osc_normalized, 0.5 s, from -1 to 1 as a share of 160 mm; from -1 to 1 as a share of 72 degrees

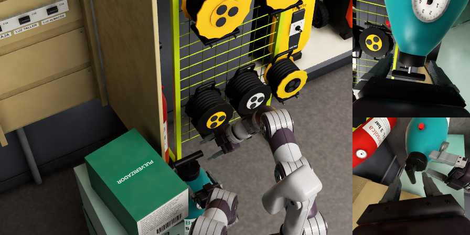R 590 -179 590, 34 57 -74, -91 1 -42, 56. L 553 -114 481, 97 -1 -26, 1 100 -1, 94. Camera -488 491 2363, 56 -28 -78, -47 -88 -2

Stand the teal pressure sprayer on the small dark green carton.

[0.031, 0.032, -0.038, 0.000, 0.000, 0.000, -0.19, 0.077, 0.018, -0.013, 0.000, 0.000, 0.000, -1.00]
